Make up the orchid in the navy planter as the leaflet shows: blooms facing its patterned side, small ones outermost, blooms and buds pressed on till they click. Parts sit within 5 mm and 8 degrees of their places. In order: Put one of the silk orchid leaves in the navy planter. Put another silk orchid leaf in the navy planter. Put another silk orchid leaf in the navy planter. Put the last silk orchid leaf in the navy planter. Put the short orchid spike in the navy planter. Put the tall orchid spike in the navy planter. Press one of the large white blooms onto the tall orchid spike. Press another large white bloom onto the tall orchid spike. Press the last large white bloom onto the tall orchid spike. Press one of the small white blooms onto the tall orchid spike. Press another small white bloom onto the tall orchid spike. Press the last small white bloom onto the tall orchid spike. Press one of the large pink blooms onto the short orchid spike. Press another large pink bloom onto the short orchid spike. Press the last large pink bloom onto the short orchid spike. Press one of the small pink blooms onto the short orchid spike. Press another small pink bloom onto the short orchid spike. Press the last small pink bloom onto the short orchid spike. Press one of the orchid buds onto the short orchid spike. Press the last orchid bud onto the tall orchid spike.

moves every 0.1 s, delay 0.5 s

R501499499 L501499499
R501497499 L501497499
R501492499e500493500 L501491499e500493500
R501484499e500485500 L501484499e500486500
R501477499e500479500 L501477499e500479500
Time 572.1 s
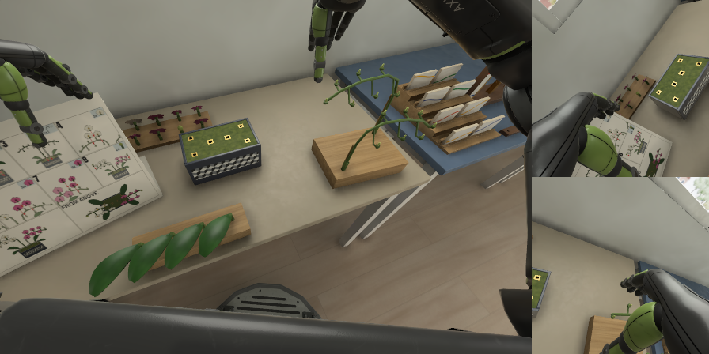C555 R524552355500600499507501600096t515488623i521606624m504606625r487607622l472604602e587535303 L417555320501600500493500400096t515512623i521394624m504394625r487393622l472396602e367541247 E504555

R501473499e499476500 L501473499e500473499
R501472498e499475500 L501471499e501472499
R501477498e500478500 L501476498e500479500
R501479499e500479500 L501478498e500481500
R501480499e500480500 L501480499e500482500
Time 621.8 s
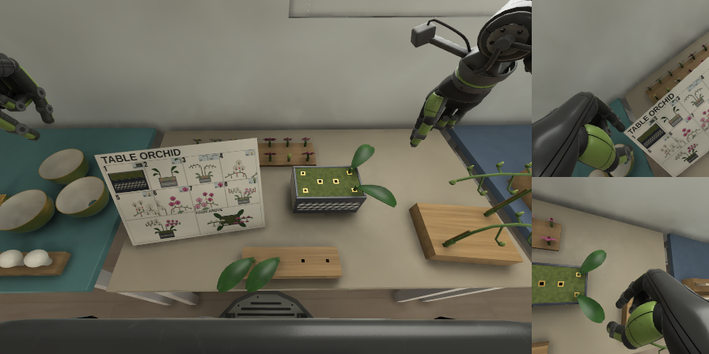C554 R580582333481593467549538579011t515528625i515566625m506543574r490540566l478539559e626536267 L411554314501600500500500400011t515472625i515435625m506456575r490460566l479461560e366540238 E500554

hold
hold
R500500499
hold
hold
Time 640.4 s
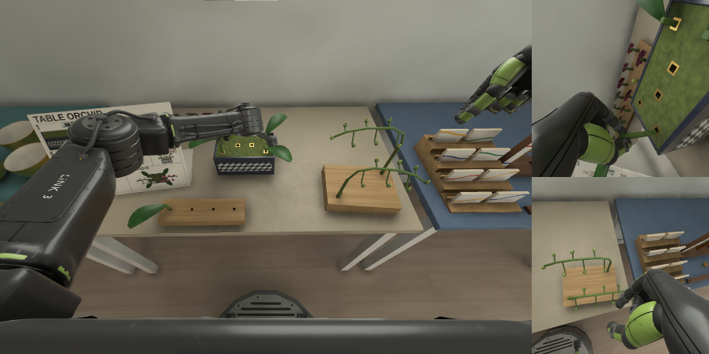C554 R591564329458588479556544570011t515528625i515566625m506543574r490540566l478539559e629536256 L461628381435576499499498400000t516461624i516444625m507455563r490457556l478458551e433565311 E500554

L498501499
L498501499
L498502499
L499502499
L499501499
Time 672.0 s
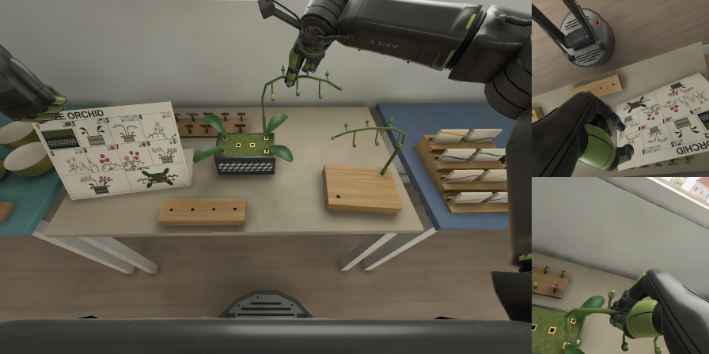C554 R516579384478597508525498597000t515540625i523548625m507548625r490543556l478542551e579532308 L393562339477564573470424557011t515471625i516435625m506456574r490460566l479460559e371529254 E500554

R501503499t501507498m499497499r500499501l501499501
Rr500499502l501499502
Rm499496498r500499503
hold
Rl500500501
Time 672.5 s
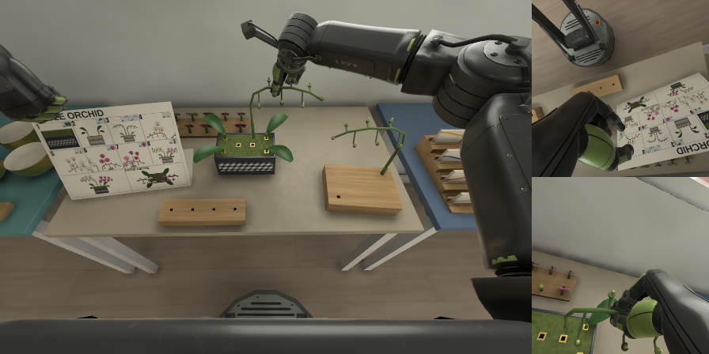C554 R506592390477597507526499597000t515540625i523548625m507548625r490543556l478542551e570538311 L394562339477564573470424557011t515471625i516435625m506456574r490460566l479460559e371529254 E500554

hold
hold
R502498498
hold
hold
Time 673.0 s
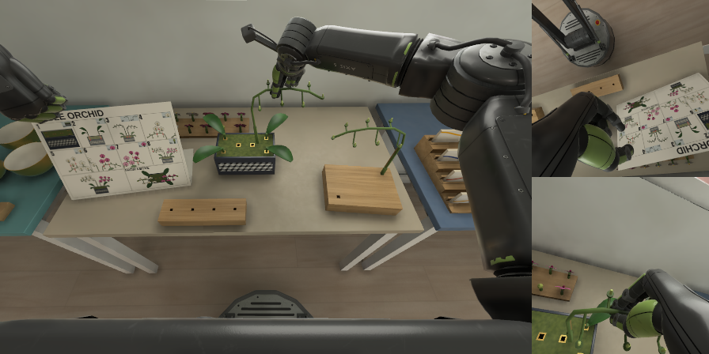C554 R506593390477597508526499597000t515541625i524550626m506548626r490542558l478541553e570539311 L393562339477564573470424557011t515471625i516435625m506456574r490460566l479460559e371529254 E500554

hold
R500500499
R498501499500501501500
R497502499
R498502500501501501500
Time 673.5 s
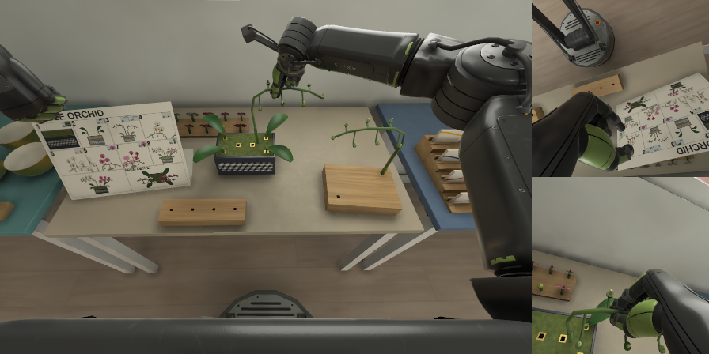C554 R506593390477597508526499597000t515541625i524550626m506548626r490542559l478541554e570539311 L393562339477564573470424557011t515471625i516435625m506456574r490460566l479460559e371529254 E500554

R498502500501501501500
R498501500
R498501499501501501500
R499501499
R500501499
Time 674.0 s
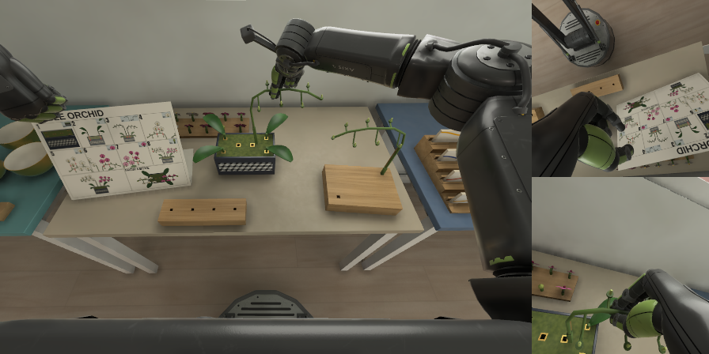C554 R505593390476597508527499596000t515541625i524550626m506548626r490542559l478541554e569539312 L393562339477564573470424557011t515471625i516435625m506456574r490460566l479460559e371529254 E500554

hold
hold
R501499499500500501500
hold
hold
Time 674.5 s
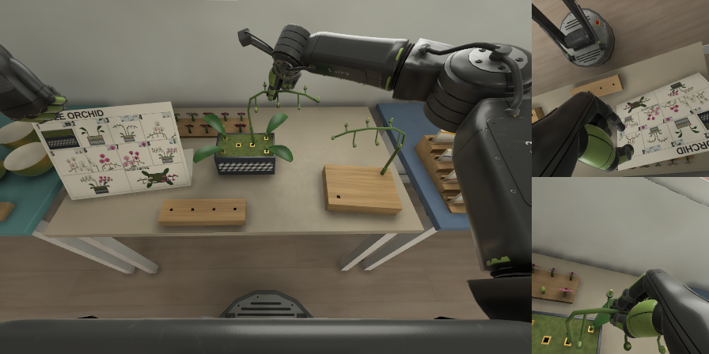C554 R504595391475596510528498596000t515541625i524550626m506548626r490542559l478541554e568540312 L393562339477564573470424557011t515471625i516435625m506456574r490460566l479460559e371529254 E500554

hold
R501499498
R501500498
hold
R500500499
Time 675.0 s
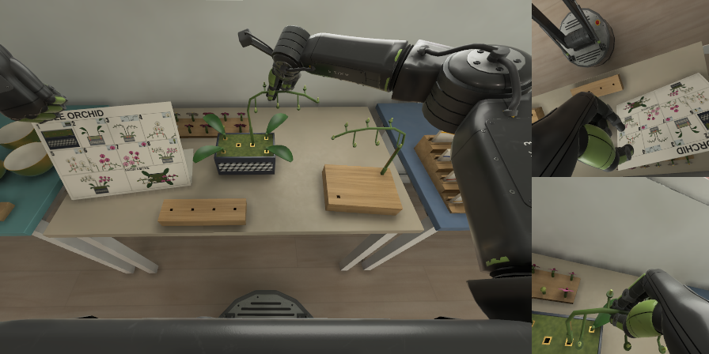C554 R504595391474596510528498596000t515541625i524550626m506548626r490542559l478541554e568541312 L393562339477564573470424557011t515471625i516435625m506456574r490460566l479460559e371529254 E500554

hold
R500500498
R501500498
R501500498
R501500499
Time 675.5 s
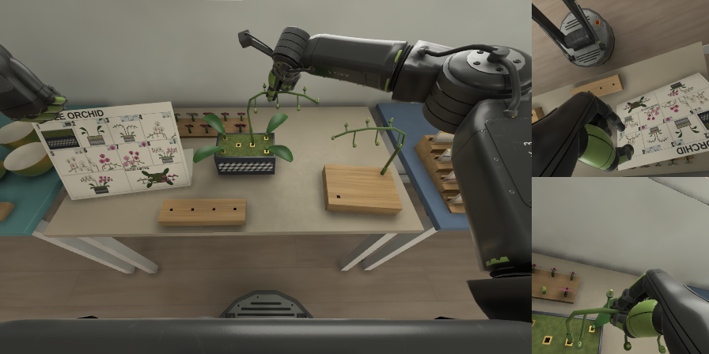C554 R503596391474596510528498596000t515541625i524550626m506548626r490542559l478541554e568541312 L393562339477564573470424557011t515471625i516435625m506456574r490460566l479460559e371529254 E500554

R501501499
R501501499
R501501498
R501501498
R502502499
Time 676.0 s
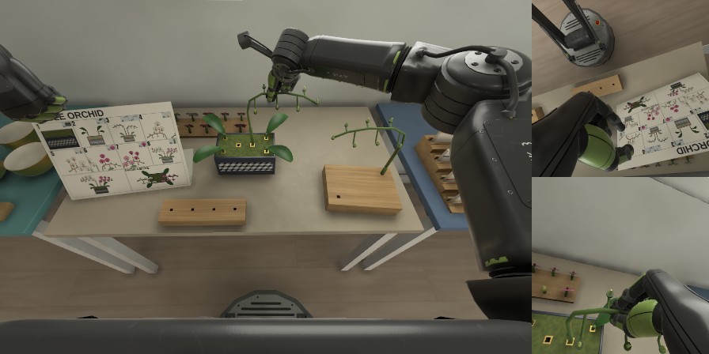C554 R503596391474596510528498596000t515541625i524550626m506548626r490542559l478541554e568541312 L393562339477564573470424557011t515471625i516435625m506456574r490460566l479460559e371529254 E500554

R502502499
R501501499
hold
hold
hold
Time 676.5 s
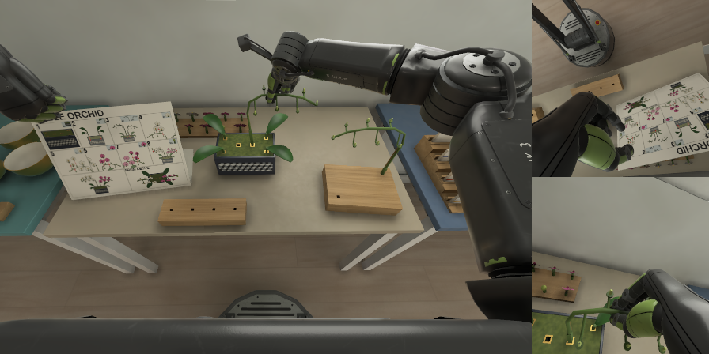C554 R503598390474596510528498596000t515541625i524550626m506548626r490542559l478541554e568542312 L393562339477564573470424557011t515471625i516435625m506456574r490460566l479460559e371529254 E500554

R504500498501500502500
R507502496501500503500
R510504496501500504500
R510506496502500505500
R507510497
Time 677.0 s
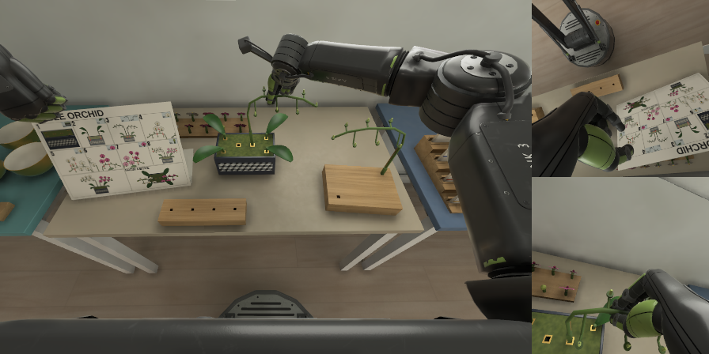C554 R503599391474596510528498596000t515541625i524550626m506548626r490542559l478541554e568542312 L393562339477564573470424557011t515471625i516435625m506456574r490460566l479460559e371529254 E500554

R503514497
R500515499
R500515499
R501511499
R501507499t500505498m500497498
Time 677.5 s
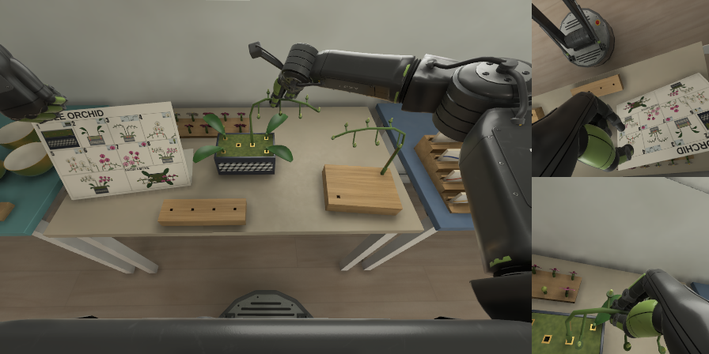C554 R506601390468594512529498596000t515541625i524550626m506548626r490542559l478541554e574544311 L393562339477564573470424557011t515471625i516435625m506456574r490460566l479460559e371529254 E500554

Rt500502500i500499500m500499500
Rt500499500i500501500m500501500
R501499498t500497500i500504501m500503500
Rt500495500i501506501m500505500
Rt500486499i501519499m500517499r500499503l500500502
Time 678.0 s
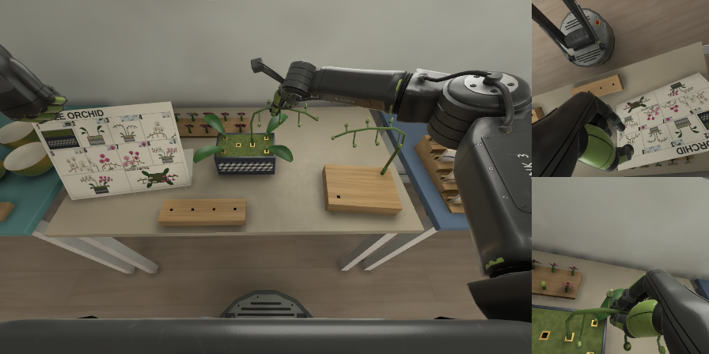C554 R506609389468594512529498596000t515541625i524550626m506548626r490542559l478541554e574548311 L393562339477564573470424557011t515471625i516435625m506456574r490460566l479460559e371529254 E500554

Rt500489499i500517497r500498504l500500503
Ri499514498l501498505
Rt500498500i499505500m500505500r500499503l501498503
Rl501499503
R502498499r500500502
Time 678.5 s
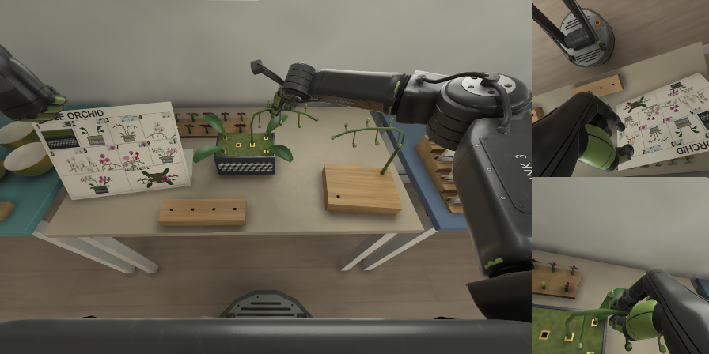C554 R506609389468594512529498596000t515537625i524551626m506552626r490542559l478541554e574549311 L393562339477564573470424557011t515471625i516435625m506456574r490460566l479460559e371529254 E500554

R503494498i500499500
R504488498r500501502
R506483497e505489498
R507480496e505485498
R507478496e505487498
R507479497
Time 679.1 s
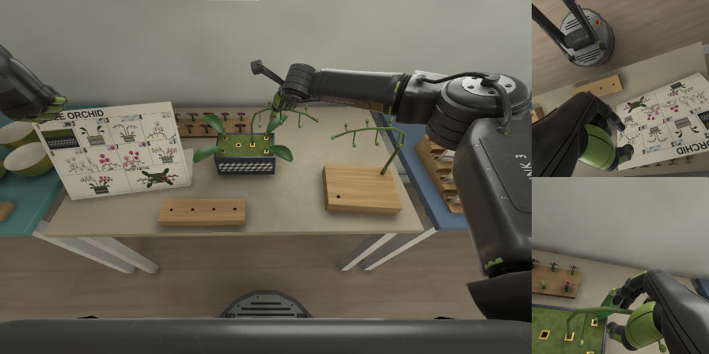C554 R506609389468594512529498596025t515527624i523567625m506567625r490540564l479539559e574549311 L393562339477564573470424557011t515471625i516435625m506456574r490460566l479460559e371529254 E500554

R505481497
R502484498
R501491499
hold
hold
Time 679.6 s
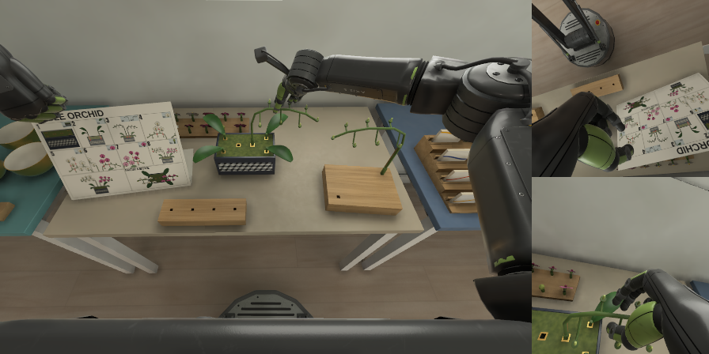C554 R509601388468594512529497596025t515527624i523567625m506567625r490540566l479539560e577543310 L393562339477564573470424557011t515471625i516435625m506456574r490460566l479460559e371529254 E500554

hold
R508494494
R516489488
R527482481498503501500
R536478475495507501500
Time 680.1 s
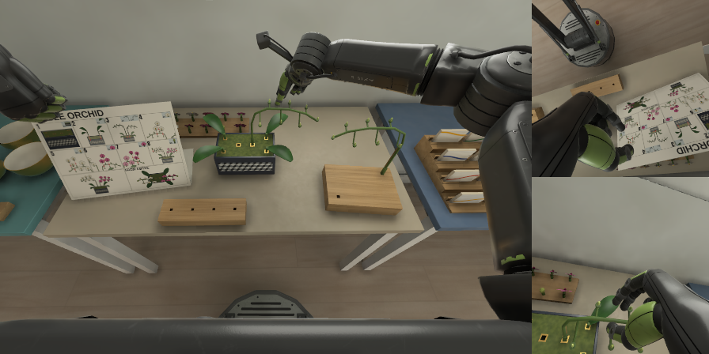C554 R510595388468594512529498596025t515527624i523567625m506567625r490540566l479539560e578540309 L393562339477564573470424557011t515471625i516435625m506456574r490460566l479460559e371529254 E500554

R542476471492511502500
R544478470490513503500
R544479470489513503500
R544479470489513504500
R544480469489514504500
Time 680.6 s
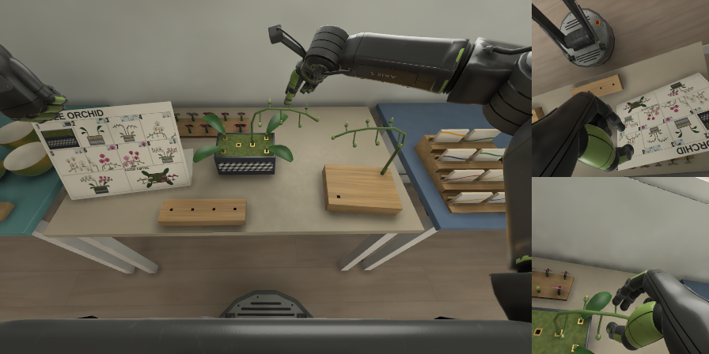C554 R518590382467594511532500595025t515527624i523567625m506567625r490540566l479539560e585537306 L393562339477564573470424557011t515471625i516435625m506456574r490460566l479460559e371529254 E500554

R545481469490514505500
R546481469490513505500e527494471
R546482468490513505500
R546483468491514506500
R546484468491514507500
